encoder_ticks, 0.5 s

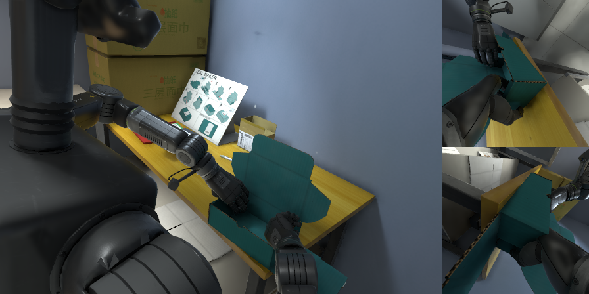R joints 18 41 -23 123 32 -34 -69, 533 -168 50, 94 -9 -32, 9 100 -3, 0, tips 15 43 123, 22 55 126, 6 53 126, -11 43 120, -28 49 109. L joints 95 37 -103 109 60 -36 -16, 516 30 23, 50 3 -86, 2 100 4, 25, tips 16 -29 123, 21 -67 125, 4 -71 124, -12 -67 122, -28 -70 109. Torso joints 181. Base. Camera -44 -362 549, 70 57 -43, 67 -74 10
2248,2511,1782,3449,2409,1656,1263,0,15,43,123,22,55,126,6,53,126,-11,43,120,-28,49,109,3132,2469,879,3289,2734,1644,1870,25,16,-29,123,21,-67,125,4,-71,124,-12,-67,122,-28,-70,109,181,0,0,2048

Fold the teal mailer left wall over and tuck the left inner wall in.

2230,2506,1780,3438,2392,1693,1248,0,20,76,103,19,33,115,5,42,120,-11,43,119,-28,50,109,3037,2498,927,3341,2433,1621,1978,1,16,-45,120,21,-56,122,4,-63,123,-12,-62,122,-28,-64,109,180,0,0,2048
